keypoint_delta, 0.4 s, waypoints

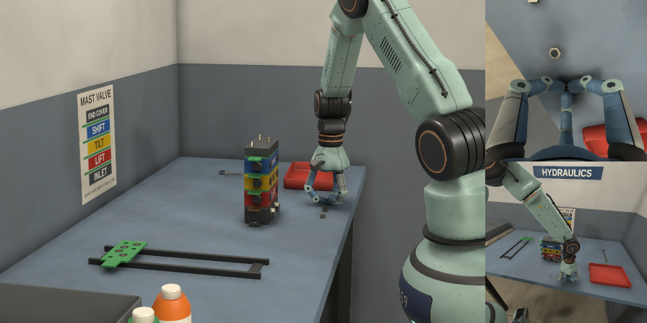R 215 501 1759, 0 100 0, -50 0 87, 7, tips 0 -11 133, 11 6 133, -10 6 133. Base. Camera 505, 0 22 98, 100 0 0

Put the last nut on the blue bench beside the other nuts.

R500502500506499489493499511t500493500i505503500m493503500 B500500500
